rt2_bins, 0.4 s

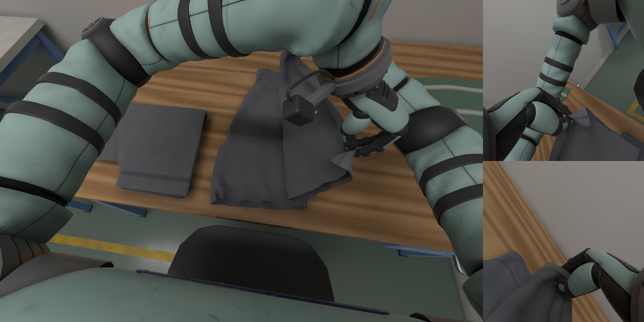R 683 -58 918, 14 -9 -99, 99 10 14, 0, tips 15 36 103, 18 49 105, 4 48 105. L 315 -130 1042, -1 -3 -100, 16 99 -3, 0, tips 14 -37 103, 19 -48 106, 3 -44 104. Base. Head 8 55. Camera 152 9 1302, 41 8 -91, 14 -99 -3

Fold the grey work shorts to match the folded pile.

0 128 124 129 128 128 128 255 128 128 128 128 128 128 128 128 128 128 118 127 129 128 130 255 128 128 128 128 128 128 128 128 128 128 128 128 128 128
